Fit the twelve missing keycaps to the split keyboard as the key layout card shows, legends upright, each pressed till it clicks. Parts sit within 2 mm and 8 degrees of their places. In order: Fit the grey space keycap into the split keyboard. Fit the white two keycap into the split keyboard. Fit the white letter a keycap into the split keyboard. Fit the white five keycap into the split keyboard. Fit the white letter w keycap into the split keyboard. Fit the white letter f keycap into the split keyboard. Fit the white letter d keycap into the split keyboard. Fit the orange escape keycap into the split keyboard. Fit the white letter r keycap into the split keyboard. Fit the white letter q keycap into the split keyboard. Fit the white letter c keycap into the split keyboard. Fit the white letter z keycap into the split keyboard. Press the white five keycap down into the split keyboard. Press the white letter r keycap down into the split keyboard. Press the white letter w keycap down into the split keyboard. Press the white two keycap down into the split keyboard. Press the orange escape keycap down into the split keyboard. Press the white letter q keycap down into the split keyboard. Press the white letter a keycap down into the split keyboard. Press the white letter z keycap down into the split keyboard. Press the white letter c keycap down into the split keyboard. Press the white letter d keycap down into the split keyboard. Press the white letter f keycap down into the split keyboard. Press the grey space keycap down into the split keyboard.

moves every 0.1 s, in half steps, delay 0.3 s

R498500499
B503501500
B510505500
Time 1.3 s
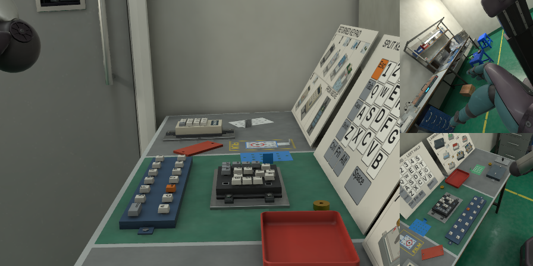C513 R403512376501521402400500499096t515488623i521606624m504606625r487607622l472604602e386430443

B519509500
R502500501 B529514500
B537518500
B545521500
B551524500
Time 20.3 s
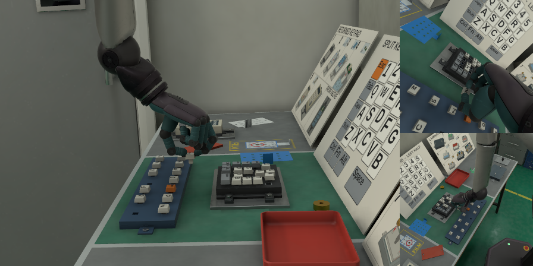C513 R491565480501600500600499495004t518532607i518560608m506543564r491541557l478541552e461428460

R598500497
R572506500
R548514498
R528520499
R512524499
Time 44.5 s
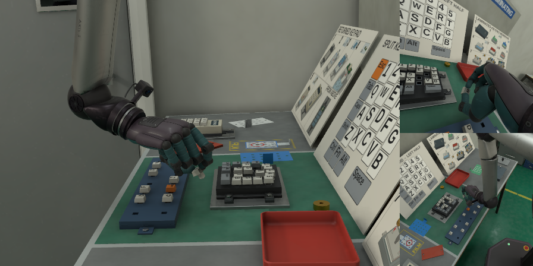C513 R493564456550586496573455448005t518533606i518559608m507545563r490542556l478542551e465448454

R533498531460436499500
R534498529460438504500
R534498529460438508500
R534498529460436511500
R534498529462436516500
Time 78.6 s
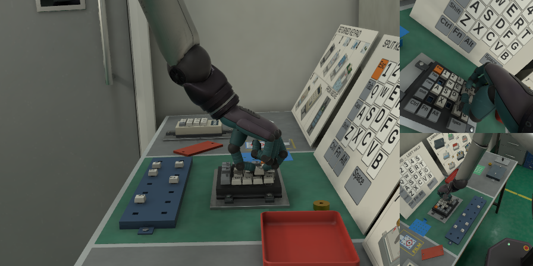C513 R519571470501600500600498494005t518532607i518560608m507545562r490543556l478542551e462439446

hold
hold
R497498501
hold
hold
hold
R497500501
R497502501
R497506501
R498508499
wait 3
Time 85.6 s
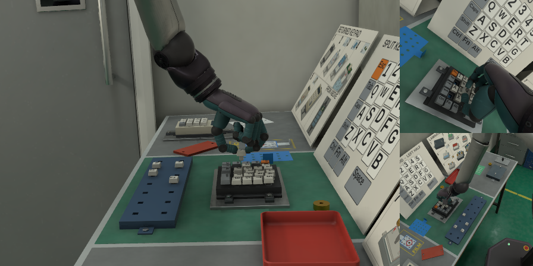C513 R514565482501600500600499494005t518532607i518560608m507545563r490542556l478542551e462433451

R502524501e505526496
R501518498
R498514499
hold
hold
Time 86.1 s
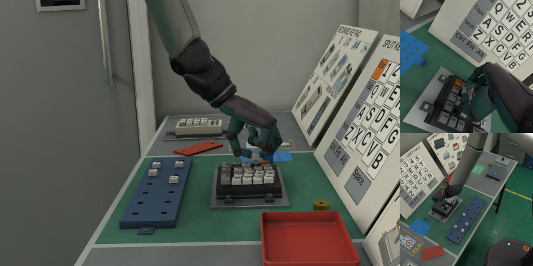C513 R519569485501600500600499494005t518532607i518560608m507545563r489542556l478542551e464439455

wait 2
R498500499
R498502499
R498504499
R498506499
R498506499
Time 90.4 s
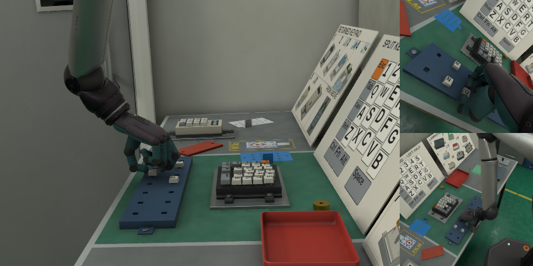C513 R468576493502600500600498494010t518529607i518565608m506543574r490541566l478539559e465451452

Ri500495500
Rt500501500
Rt500500499i500498499
Rt500502497i501496497m500500497r500500497l501500497
R498496499t500503497
R498490499t500505498i501495498m500500497r500500497
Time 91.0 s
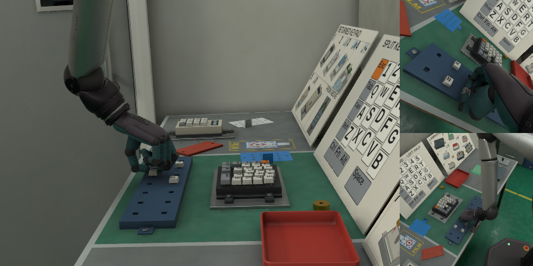C513 R468576493502600500600498494004t518532607i518560608m506543574r490541566l478539559e465451452

R498480499m500500497r500500497l501500498
R498468499m500500497l501501498e496472486
R502458496501502498500m500500497r500500497l500500498e493466487
R510454494500512491500m500500497r500500497l500500498
R523454490502524483500
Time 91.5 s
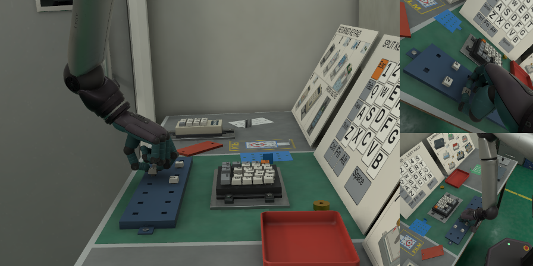C513 R468575493502600500600498494004t518532606i518560608m506543570r490540562l479539556e465449452

R538462484503542472500m500500497r500501497l500501498
R551470477505558464500
R561482473510570460500
R568492470513576462500m500501498r500501499l500501499e502568492
R571498467517578468500
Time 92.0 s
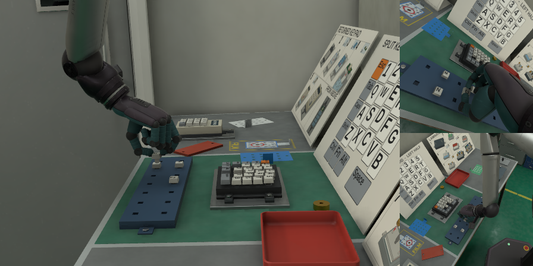C513 R472566491509600500598491483004t518532607i518560608m506544565r490541558l479540553e464445450

R574498467521580477500e493556471
R574498467522580489500m500501500r499501499e491540466
R576498467524580501500e487532459
R576500467524578515500
R575498469523578525500
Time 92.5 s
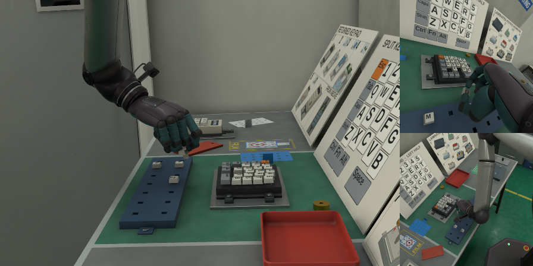C513 R487564485532595498572474435005t518532607i518560608m506545563r490542557l478541551e464456448

R572498470521576534500
R566498474517570536500
R554500479512558533500
R540506485507544529500
R526512489505530521500
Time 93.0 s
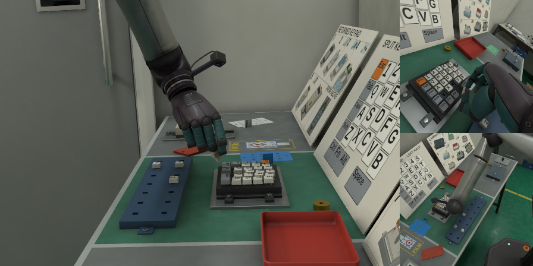C513 R502564479521598496526491404005t518532607i518560608m506545563r489542556l478542551e462462441

R515518492503518515500
R507522495501510507500
R503524499
R500522500
R500516500
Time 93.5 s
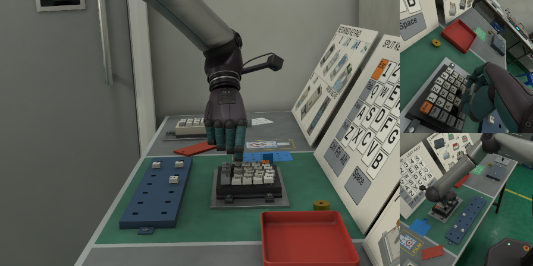C513 R510566476501600499496499400005t518532607i518560608m506545563r489542556l478542551e463467445

hold
R498504499
hold
hold
hold
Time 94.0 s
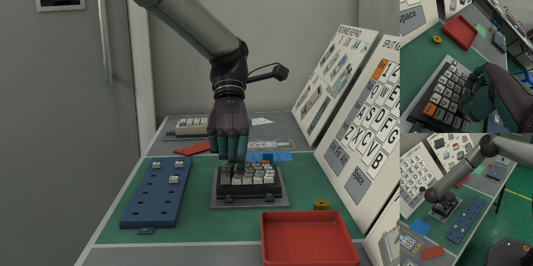C513 R511570476500600499494499400005t518532607i518560608m506545563r489542556l478542551e463470448

hold
R498502499
R498504499
R498508499
R498508499
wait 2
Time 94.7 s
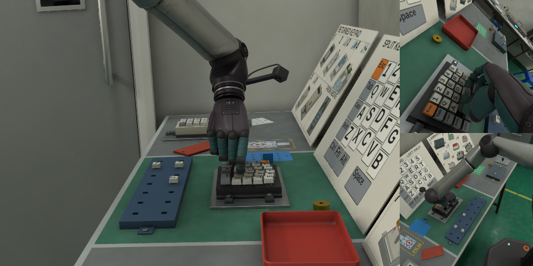C513 R511571475500600499494499400005t518532607i518560608m506545563r489542556l478542551e463471448

hold
Rt500503499i500497499
Rt500501500i500499500
Rt500498500i500502500
Rt500496500i500504500
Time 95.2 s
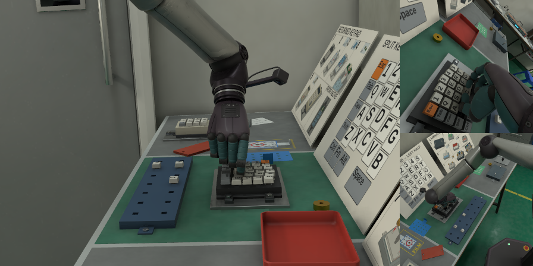C513 R511572475500600498494498400005t518532607i518560608m506545563r489542556l478542551e463471448

hold
hold
R498498499
R498490499e498502495
R491484500
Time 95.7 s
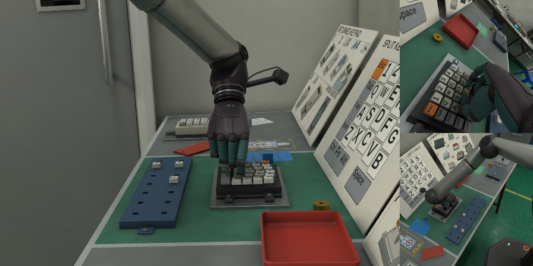C513 R511572475500600499494499400010t518529606i518563608m506545563r489542556l478542551e463471448

R467478503t500501500m500499504r500498502l500499502
R433478508m500499506r500498506l500499503
R388484516m500500506r500500505l501497504
R361490520m500500506r500500503l501499505
R363502516m500499505r500500502e487502464
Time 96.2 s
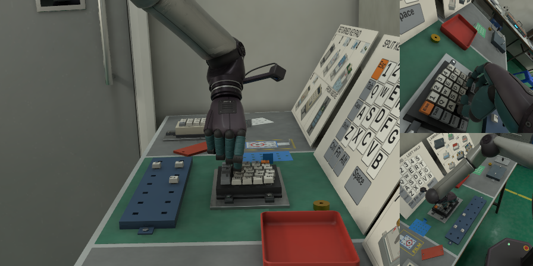C513 R508570476500600499494499400010t518529607i518564608m506545565r490541557l478541552e462471446

R385514512m500499504r500500502l500501503
R418524509r500500502l500500502
R449526507r500500502
R473526504r500500502
R487526502
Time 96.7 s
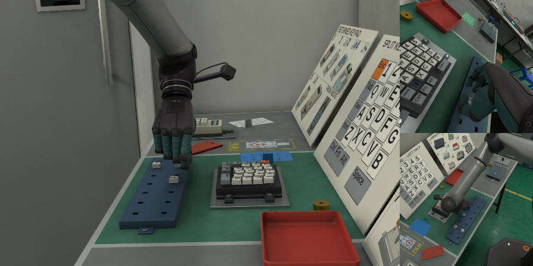C513 R484570479501600499495499400009t518530607i518564608m506543573r490541563l478540558e460469439

R496522500r500499501
R498518499
hold
hold
hold
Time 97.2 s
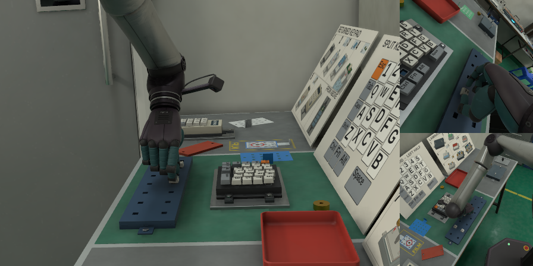C513 R479575480500600498494498400009t518530607i518564608m506543574r490540566l478539559e460473440

hold
Rt500505500i500495500
hold
Ri501495500
Rt500498499i500499499
Rt500501498i500497498m500500499r500500499l501500499
Rt500503497i500496497m500500497r500500497l501500497
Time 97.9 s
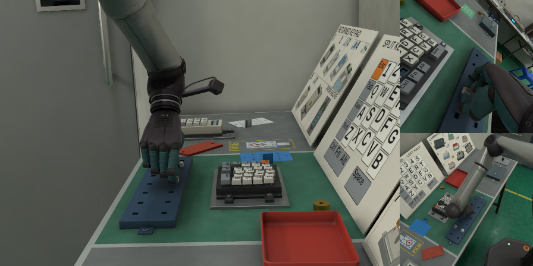C513 R479576480500600499494499400004t518533607i518561608m506543574r490540566l478539559e460473440

R498496499
R498490499t500504498i501495498m500500497r500500497l501500497
R498480499m500500497r500500497
R498468499m500500497l501501498
R498458499501498498500m500500497r500501497l500500498
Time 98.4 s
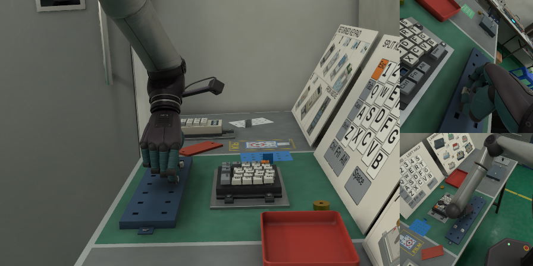C513 R479576480500600499494499400004t518532606i518560608m506544572r490540564l479539557e460473440

R502454501499488493500
R505454503498476486500m500500497r500501497l500500498e501466489
R510460503496460478500
R514470503493448471500m500500497r500501498l500501498
R519482503489438465500
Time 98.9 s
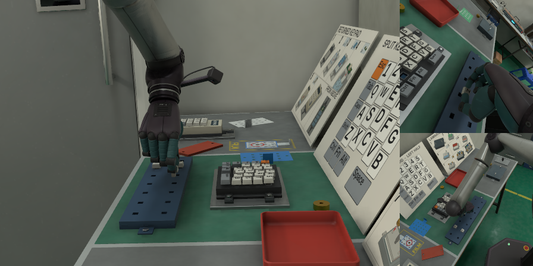C513 R479570480501600499496499400004t518533606i518560608m506544567r490540559l479540554e460469438

R520492504484432462500
R520496504479428462500m500502499r500501499l500501499
R520498506477428463500e516484547
R520498506473428465500e514496550
R520498506471430469500
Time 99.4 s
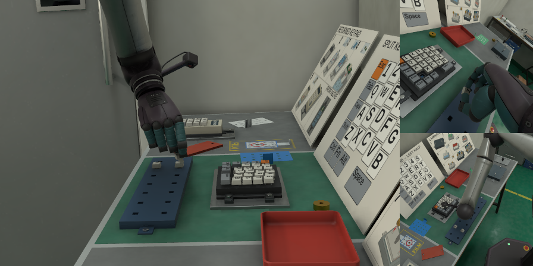C513 R484564480522598497531490405004t518533606i518560608m506544563r490541557l478541551e462461440

R522500505467432473500
R522498505465434477500
R522498505463434480500
R522498505463436485500
R523498503461436489500
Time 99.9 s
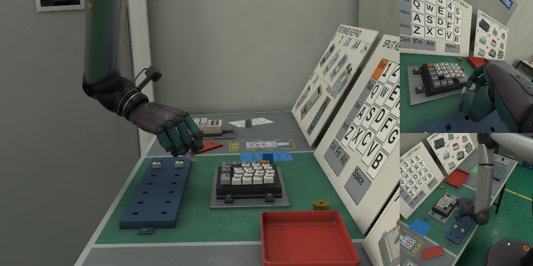C513 R489564481546589496567463435005t518533606i518560608m506546563r490542556l478541551e465459451

R523498503460438495500
R525498504460438499500
R525498504460438504500
R525500504460436508500
R523498503459436513500
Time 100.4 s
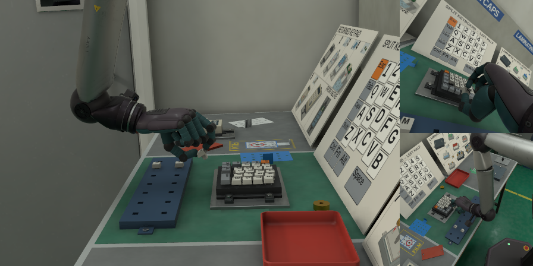C513 R494564482556583497581445478005t518533606i518560608m506546563r490542556l478541551e466456463

R523498503462436516500
R523498503464436522500
R525498504466434525500
R525496504469432529500
R523496503473430533500
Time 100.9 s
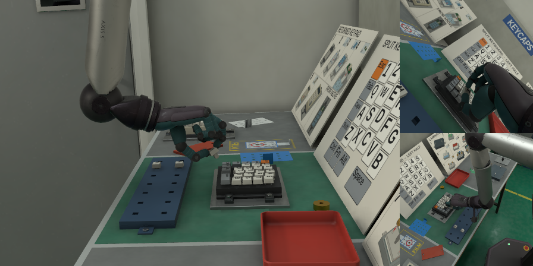C513 R500564484553585498580452536005t518533606i518560608m506546563r490542556l478541551e466447473

R524496501477430535500
R525498500478430538500
R526498498482430538500
R526498498485430537500
R522498498489436537500
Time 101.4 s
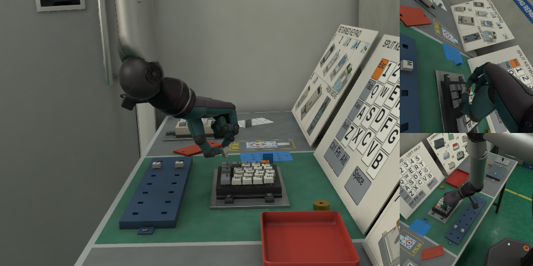C513 R505564486535594501558478578005t518533606i518560608m506546563r490542556l478541551e464435477

R514502498492446532500
R507508499495458527500
R503514499497470519500
R501520498498482512500
R499524497
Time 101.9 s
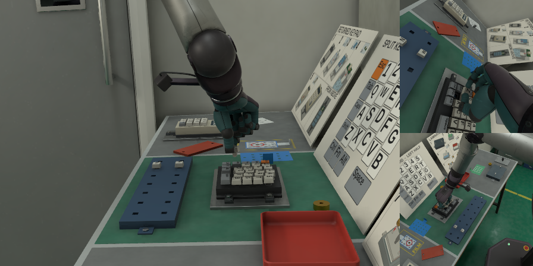C513 R509564486510600502519496598005t518533606i518560608m506546563r490542556l478541551e464438479

R500524500501496503500
R498522499
R498516499
hold
hold
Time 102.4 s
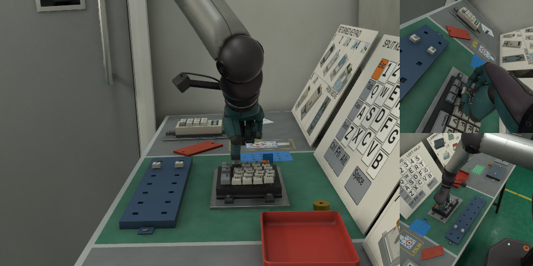C513 R510568486500600501506499600005t518533606i518560608m506546563r490542556l478541551e465446480

hold
hold
R498502499
R498504499
R498506499
R498508499
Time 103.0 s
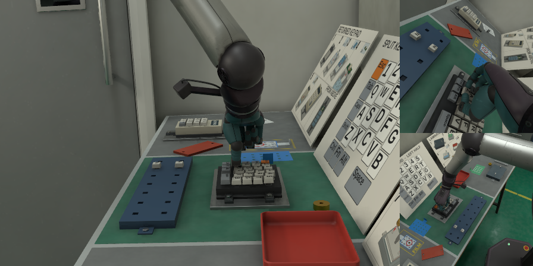C513 R510571486500600502506498600005t518533606i518560608m506546563r490542556l478541551e466448480

hold
hold
hold
hold
Rt501502499i501496498r500501500
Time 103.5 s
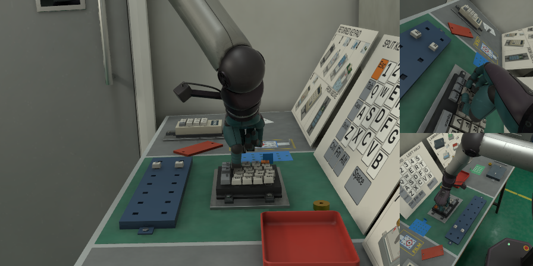C513 R510572486500600502506498600005t518533606i518560608m506546563r490542556l478541551e466450479

Rt500501500i500499500r500501500
Rt500498500i500502500r500499500
Rt499496501i499504500r500499500
hold
Rt500499500
R498496499t500500499
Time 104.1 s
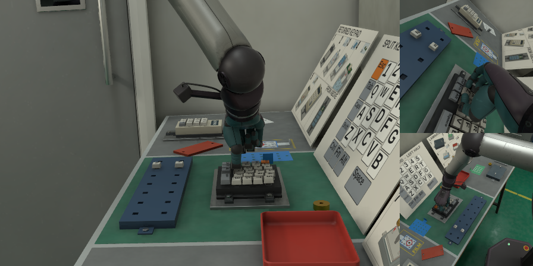C513 R510572486500600502506498600007t518531606i518561608m506546563r490542556l478541551e466450479

R498486499
R499474497500504496500i500501500m500499502r500500501l500499501
R502470492501518485500m500499505r500498503l500499503
R506470485501534471500m500500506r500499506l501498506
R509476475505554464500m500500506r500499504
R510478469506566463500m500500505l500500502
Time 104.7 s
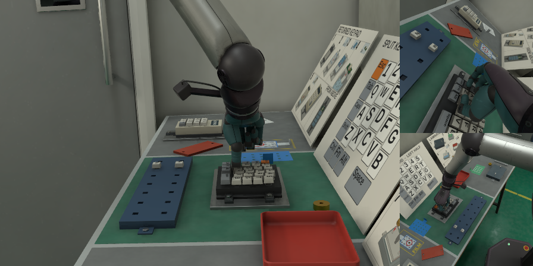C513 R510571485501600502506498600010t518529606i518564608m506545563r490542556l478541551e466448480

R511482465511572465500m500499505r500500502l500500502
R512482464515574467500e497482453
R513484462519574467500i500499500r500500502e500498462
R513486462523574469500r500500502l500500502
R514488460525574470500
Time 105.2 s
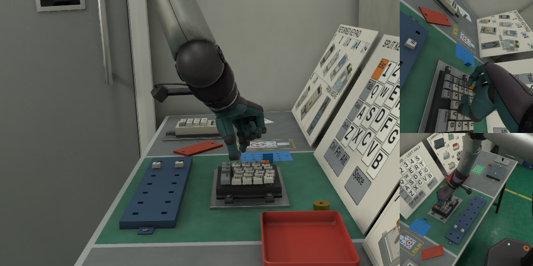C513 R513565481523597501539489591010t517529606i518565608m506544572r490540562l478540556e464436471

R514488460529572470500r500500502
R515488458531572471500l501500501
R514490460533570472500
R516490461536568474500
R512492464536564474500
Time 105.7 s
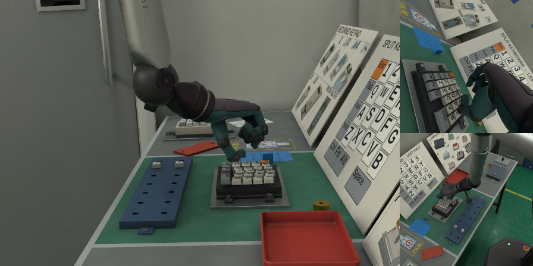C513 R517562474544590500574464557009t517529606i518564608m506544574r490540565l478539559e465438464

R511492470532554478500
R508494477525540482500
R505496487516524490500
hold
R499498497
